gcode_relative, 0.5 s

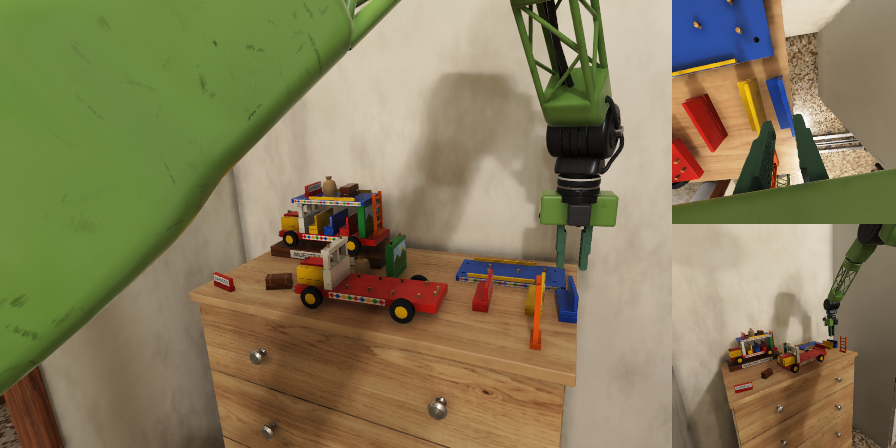R 946 -249 84, 0 1 -100, 12 -99 -1, 24. Base. Camera 148 -239 391, 83 49 -27, 49 -87 -8

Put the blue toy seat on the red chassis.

G91 G1 X1.6 Y-4.8 Z-17.1
